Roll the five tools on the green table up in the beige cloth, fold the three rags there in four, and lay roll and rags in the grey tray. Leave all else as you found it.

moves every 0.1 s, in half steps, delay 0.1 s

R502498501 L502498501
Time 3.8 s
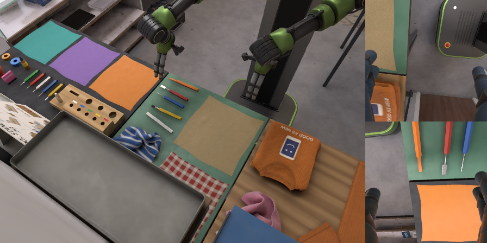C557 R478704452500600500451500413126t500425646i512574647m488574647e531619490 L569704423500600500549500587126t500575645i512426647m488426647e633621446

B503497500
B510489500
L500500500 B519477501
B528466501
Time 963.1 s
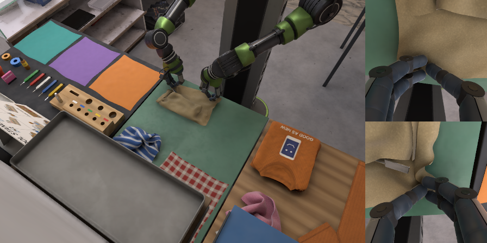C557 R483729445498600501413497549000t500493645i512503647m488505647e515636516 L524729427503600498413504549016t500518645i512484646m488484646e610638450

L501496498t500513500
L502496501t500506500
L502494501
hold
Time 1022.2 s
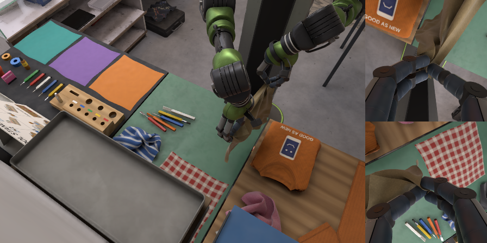C557 R533680346483594471427468440000t500492644i512501646m488504646e526626438 L568666391500600500402500519000t500510644i512496646m488497646e636635452

R550498467496482509500
R526498485
L500500503
hold
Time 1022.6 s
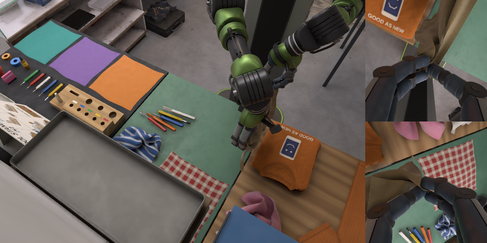C557 R540680342481593468434464435000t500492644i512501646m488504646e529623434 L569666390500600500401500516000t500510644i512496646m488497646e636635453

hold
hold
hold
R498500503
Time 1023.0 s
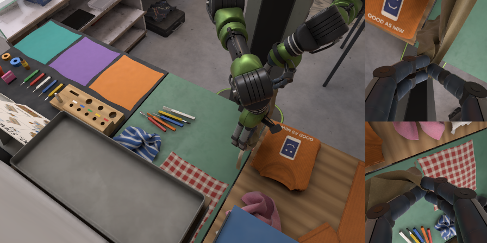C557 R539679342481593467433464435000t500492644i512501646m488504646e529623434 L569666390500600500401500516000t500510644i512496646m488497646e636635453

L499498504
hold
hold
hold
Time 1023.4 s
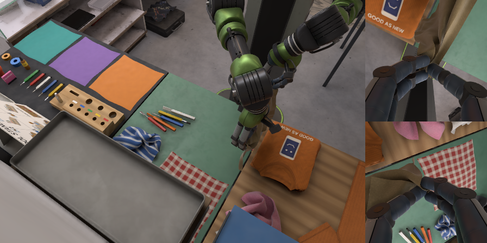C557 R539680342482593467433464435000t500492644i512501646m488504646e529623435 L569666390500600500401500516000t500510644i512496646m488497646e636635453

R499498502
hold
hold
hold
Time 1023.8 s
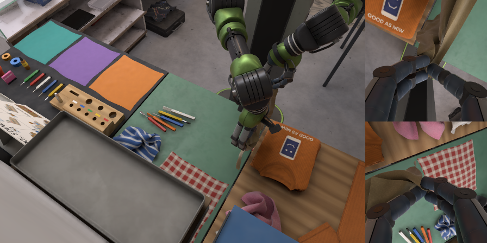C557 R539680342482593468433464435000t500492644i512501646m488504646e529623435 L569666390500600500401500516000t500510644i512496646m488497646e636635453

hold
hold
hold
hold
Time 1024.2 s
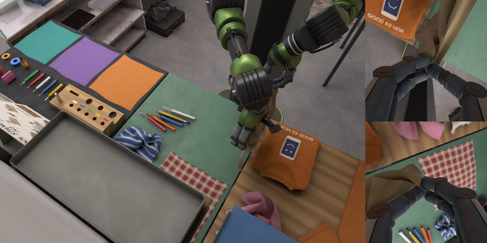C557 R539680342482593468433464435000t500492644i512501646m488504646e529623435 L569666390500600500401500516000t500510644i512496646m488497646e636635453

hold
hold
hold
hold
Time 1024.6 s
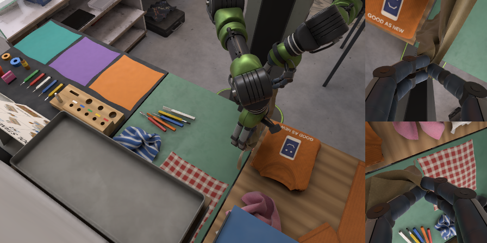C557 R539680342482593468433464435000t500492644i512501646m488504646e529623435 L569666390500600500401500516000t500510644i512496646m488497646e636635453

hold
hold
hold
hold
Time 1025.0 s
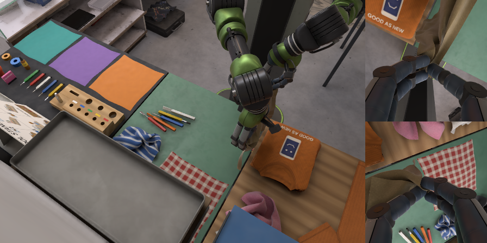C557 R539680342482593468433464435000t500492644i512501646m488504646e529623435 L569666390500600500401500516000t500510644i512496646m488497646e636635453

hold
hold
R498502503 L498502503
R491514506 L491514508
R484528511 L483528512
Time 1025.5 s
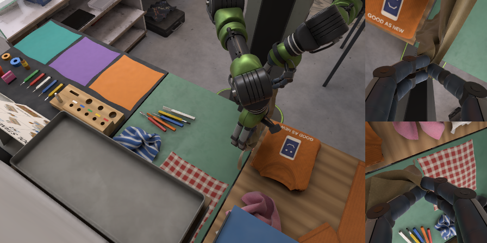C557 R539680342482593467433464435000t500492644i512501646m488504646e529623435 L569666390500600500401500516000t500510644i512496646m488497646e636635453

R478536513 L478538516
R476540515 L475540516
R474540515 L474540518
R472538517498502499500 L470540520
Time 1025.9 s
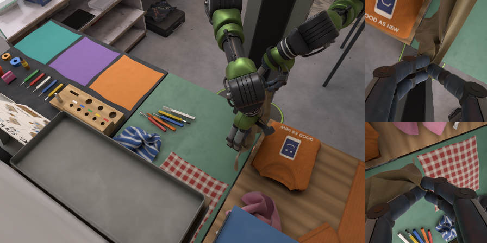C557 R536686344482593468433464435000t500492644i512501646m488504646e527625437 L565673392500600500401500516000t500510644i512496646m488497646e638635452

R470538517 L470540520
R468538519498502499500 L467540520
R468538519498504499500 L467538520
R465536519 L466538522
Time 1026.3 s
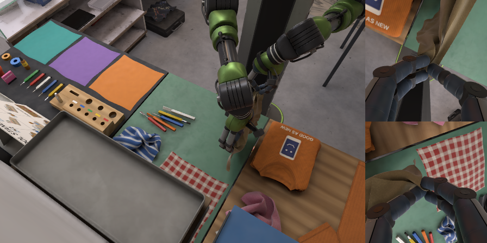C557 R530693346482593467432464436000t500492644i512501646m488504646e525627440 L560680395501600500401501516000t500510644i512496646m488497646e640635450

R467536520498504499500 L465538523
R466536522 L465538523
R466536522498504499500 L465538523
R465534519 L465538523
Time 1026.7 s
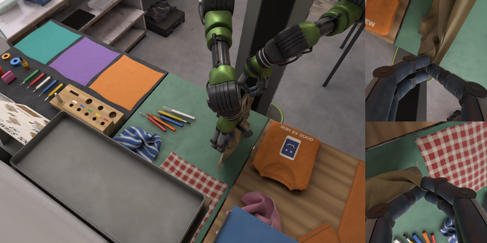C557 R525699349482593467431464437000t500492644i512501646m488504646e524628442 L555686398501600500401501516000t500510644i512496646m488497646e640636448

R467534520498504499500 L465538523
R467534517498504499500 L465538523
R467534520 L463540522500502503500
R468534519498504499500 L463540522
